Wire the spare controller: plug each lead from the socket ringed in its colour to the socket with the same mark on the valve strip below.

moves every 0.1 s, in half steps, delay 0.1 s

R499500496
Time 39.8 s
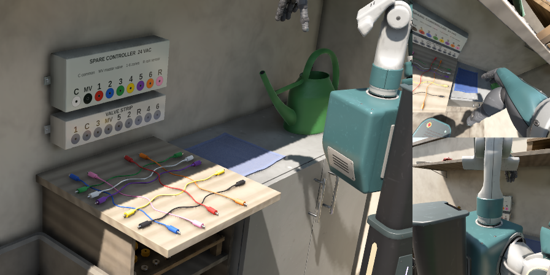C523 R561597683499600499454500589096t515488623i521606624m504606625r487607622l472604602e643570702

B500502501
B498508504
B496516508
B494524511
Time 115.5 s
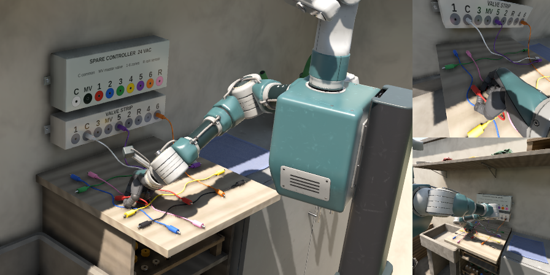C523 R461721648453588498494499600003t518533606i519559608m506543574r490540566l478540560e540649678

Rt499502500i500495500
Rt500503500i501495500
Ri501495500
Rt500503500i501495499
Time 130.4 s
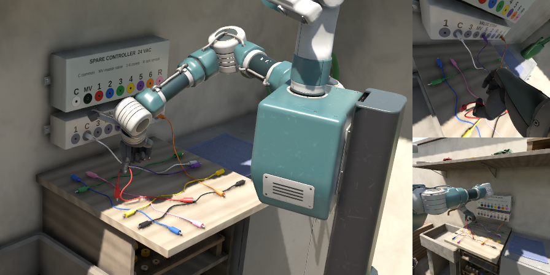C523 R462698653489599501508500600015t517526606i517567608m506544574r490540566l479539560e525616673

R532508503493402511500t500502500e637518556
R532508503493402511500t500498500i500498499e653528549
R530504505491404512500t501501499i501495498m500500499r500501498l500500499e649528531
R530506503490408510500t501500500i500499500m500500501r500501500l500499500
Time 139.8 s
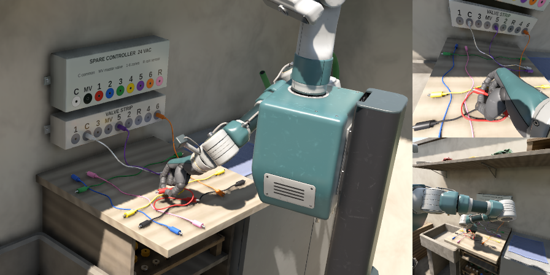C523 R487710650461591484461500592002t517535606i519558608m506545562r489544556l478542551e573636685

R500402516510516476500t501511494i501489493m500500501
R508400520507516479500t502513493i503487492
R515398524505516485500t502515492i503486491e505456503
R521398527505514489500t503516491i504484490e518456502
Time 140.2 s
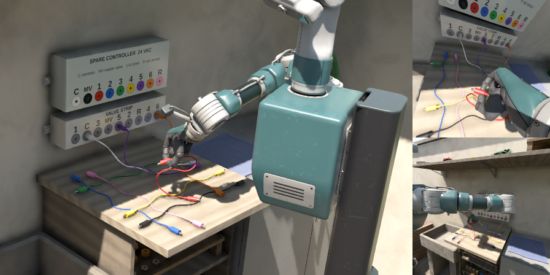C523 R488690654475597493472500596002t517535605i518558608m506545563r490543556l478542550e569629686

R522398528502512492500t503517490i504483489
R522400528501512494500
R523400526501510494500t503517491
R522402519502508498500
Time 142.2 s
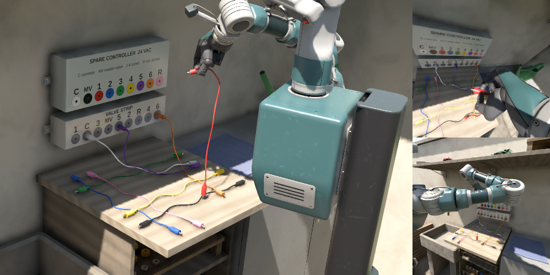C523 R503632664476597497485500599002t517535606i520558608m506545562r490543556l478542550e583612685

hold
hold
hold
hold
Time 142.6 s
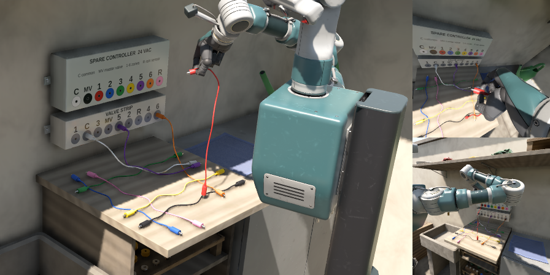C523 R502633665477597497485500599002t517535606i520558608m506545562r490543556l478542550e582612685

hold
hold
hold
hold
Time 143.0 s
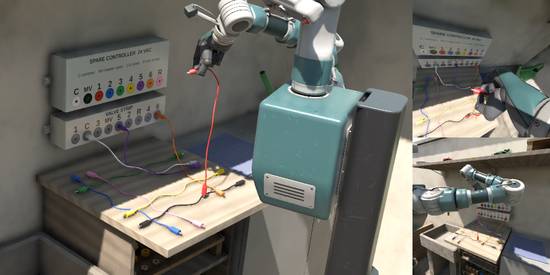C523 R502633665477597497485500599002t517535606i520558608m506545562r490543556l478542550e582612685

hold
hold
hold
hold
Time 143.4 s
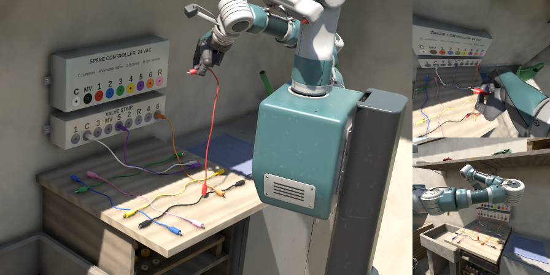C523 R502633665476597497485500599002t517535606i520558608m506545562r490543556l478542550e582612685

hold
hold
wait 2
R494504501500506502500
R482510508499510504500
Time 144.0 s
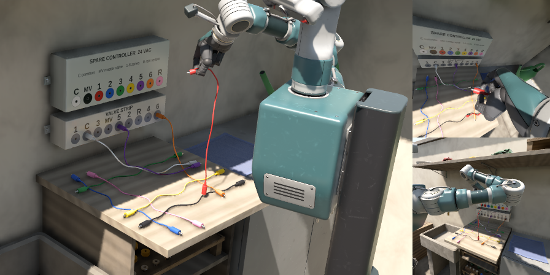C523 R502633665476597497486500599002t517535606i520558608m506545562r490543556l478542550e582612685

R458520521500520508500
R439530533501530515500
R425534541500534516500
R418532545502536517500t502511495i501489493m500500501
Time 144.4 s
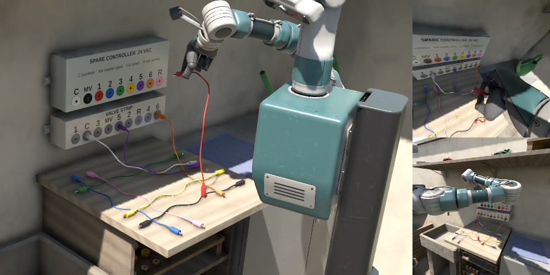C523 R492638671469595501503500600002t517535606i520558608m506545562r490543556l478542550e576613685

R415522549503534515500t503513494i502487492e434500500
R415512550503532513500t503514493i503486491e430494494
R412502552504530511500t503516492i504484490e426496492
R412498552504528509500t503518490i504483488e423496487
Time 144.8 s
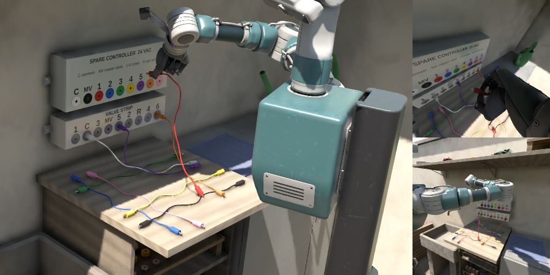C523 R473642682461592510527500596001t518535605i518557608m506545563r490543556l478542550e561613685

R413498550504526509500t503519490i504482488e424498483
R417504543506524510500e423500478
R428522519505520507500e429508478
R442544493503516505500e435516477
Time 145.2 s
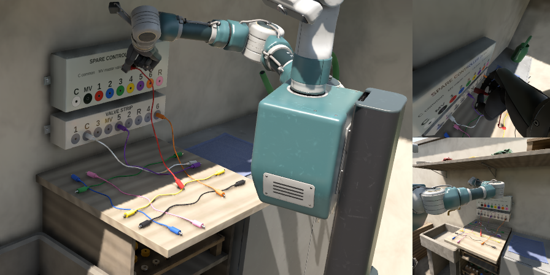C523 R454644693459589520545500590001t518536605i519557608m506545563r490543556l478542550e544612681

R454564469502514502500e440526476
R461578454502512502500t502514493i503485491m500500499e440532474
R466582449502510500500t502510496i502489494r500501499
R468582452500510500500t501507497i501491495
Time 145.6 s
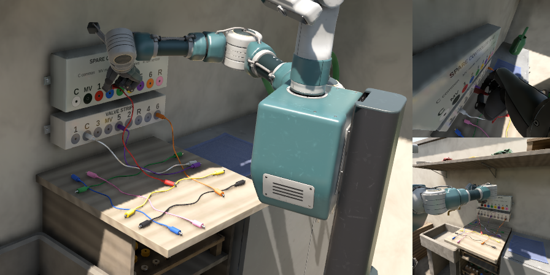C523 R444659686460588525553500585001t518536606i518558608m506545562r490543556l478542550e531617676

R470582458500510500500i502491495
R473580463500508500500t501508496r500499500
R475578468500508500500
R476576472502508500500e457538464
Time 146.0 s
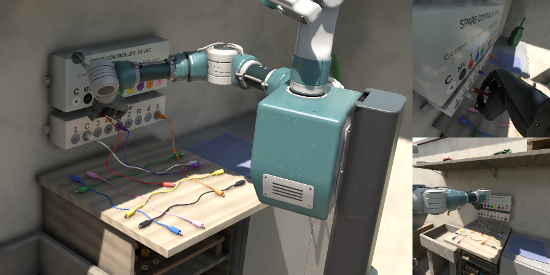C523 R438676678462588528559500581002t518535606i519557608m506545562r490543555l478542550e520626670

R474568478504508499500e456532459
R475558484510508494500e453530453
R478544497515508487500m500500501
R480528506518508486500
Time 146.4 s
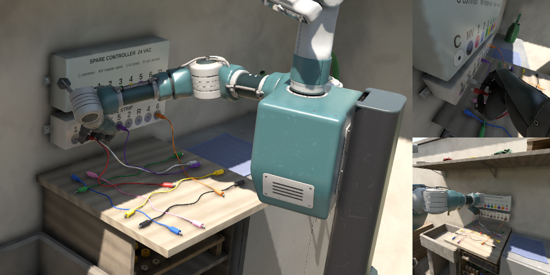C523 R432691675467588534564494577002t518535606i519557608m506545562r490543555l478542550e511633661

R486514507515506487500
R493506505512504492500
hold
hold
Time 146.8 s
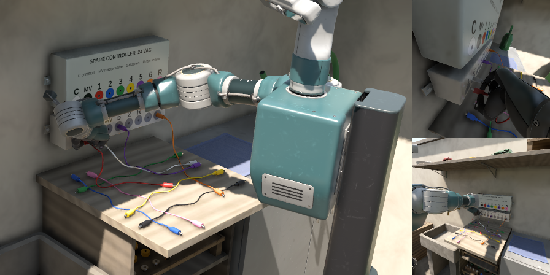C523 R430694677476586544566481573002t518535606i519557608m506545563r490543555l478542550e504637652

R502498498500500500500
R500498498
hold
hold
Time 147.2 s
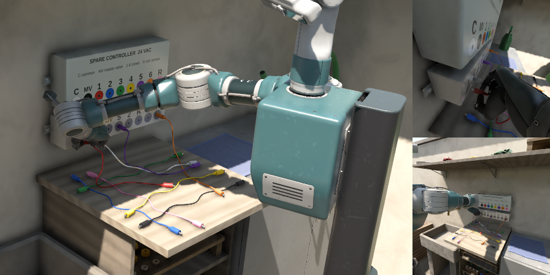C523 R430694677476586544566481573002t518535606i519557608m506545563r490543555l478542550e503637652

R498500498502498502500
R496502499503498505500
R498504500505498505500
R498502500505498503500
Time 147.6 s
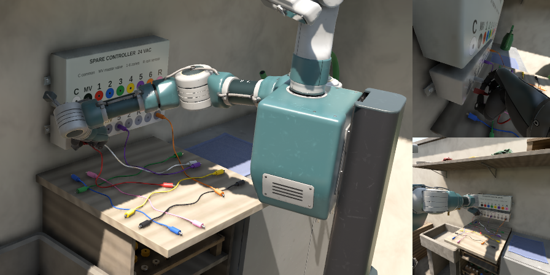C523 R429695678474585545566481573002t518535606i519557608m506545563r490543555l478542550e503637652

R496500501503498503500
R493498503
R495498503
hold
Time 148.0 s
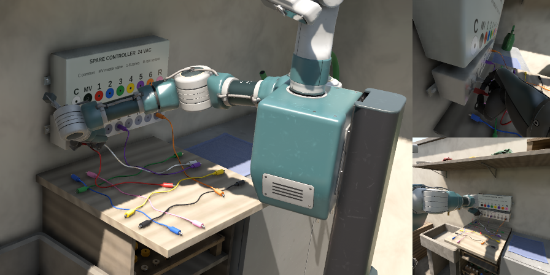C523 R428695678472584547565481573002t518535606i519558608m506545563r490543555l478542550e503638651

R498498500t502510495i502489493l501499501
R496498501t502513494i502487492
R494498501t502515493i502486491
R494498501t503516492i502484489
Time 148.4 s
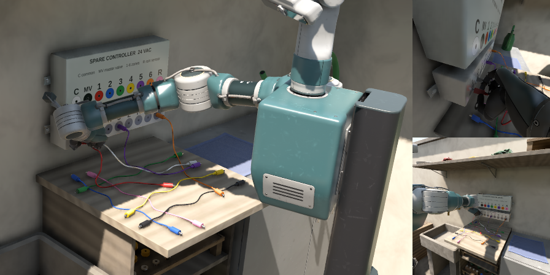C523 R428695679472584547565481573001t517535605i520558608m506545563r490543555l478542551e503638651

Rt504518490i503482487
Rt504520489i504481487
hold
hold
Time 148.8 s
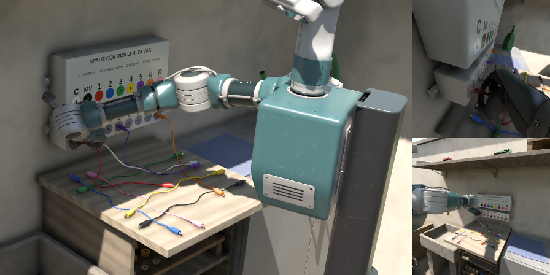C523 R427695679472584547565481573001t517536605i519557607m506545563r490543555l478541551e503638650

Rt504519489
R496498499t504520488i504480486
R494498501
R493498503
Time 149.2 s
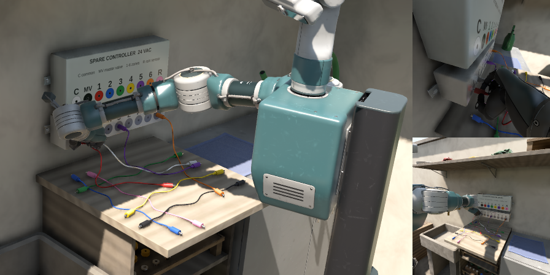C523 R427695679472584547565481573000t517536605i519558607m506545563r490543555l478541551e503638650

R491498502
R491498504
R490498506
R488498508
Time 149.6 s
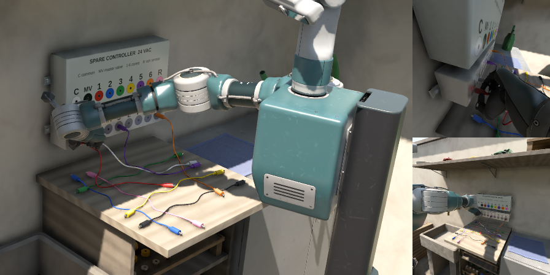C523 R427695680472584547565481573000t516536605i519558607m506545563r490543555l478541551e502639649

hold
R491498504
R490498506
R490498508
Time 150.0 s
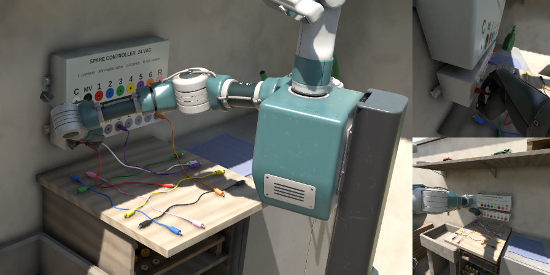C523 R426695680472584547566481573000t516536605i519558607m506545563r490543555l478541551e501639648

hold
R490498506
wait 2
R493498505t502511495i502489494
R493498503t500499500i500499500
Ri500500501
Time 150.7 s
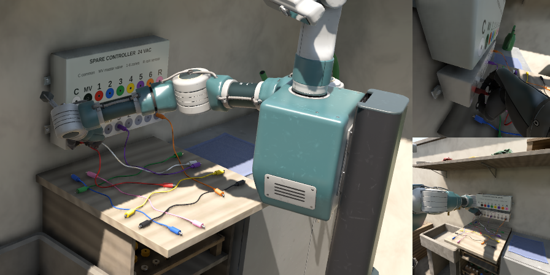C523 R426695680472584547565481573000t516536605i518558607m506545563r490543555l478541551e501639648

R496498501t501498500i500501500
R503498497t501498501i500501499
R508496492t500497501i500501499
R514490485495500503500t500497500i500503500
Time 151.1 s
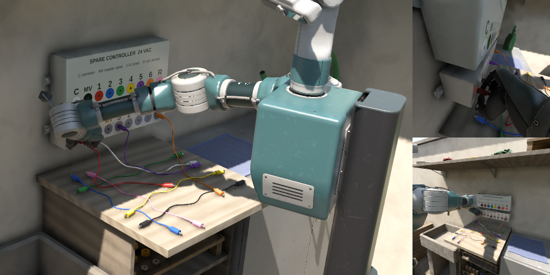C523 R425695681472584547565481573004t516534605i518560608m506545563r490543555l478541551e501639648

R523482479492500506500t500499500
R536472467490492508500t500500499e536478551
R547472455488480508500t500499500i499502500m500499504r500499504l500500502e551474565
R555484445489460504500t501498501m500498507l500499503e568478573
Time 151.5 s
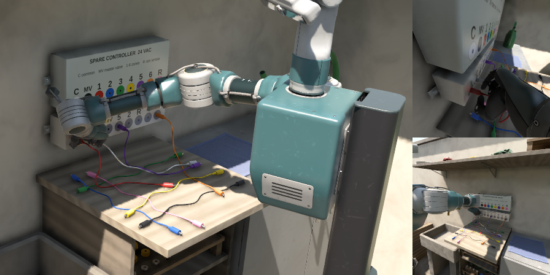C523 R429692677468585542564487576008t516532605i518563608m506545563r490543555l478541551e506636656

R561500440490444500500t501498501m500498507r500498506l501498506e582486574
R562518442492434498500t501498501m500500506e585494566
R558530443494430499500m500500504r500500502l500500503e585492558
R555536445494428499500m500500503r500500502l500500502
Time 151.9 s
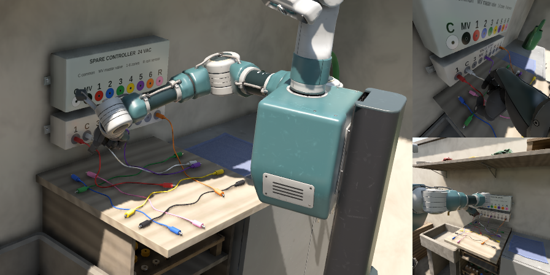C523 R440691665454586521532494594010t517530606i518565608m506543571r490541562l479539556e523632671

R553536446495426497500r500500502
R553540448497426497500r500500502
R551540448497426497500r500500502l501500501e585496532
R551538446497428497500e579496524
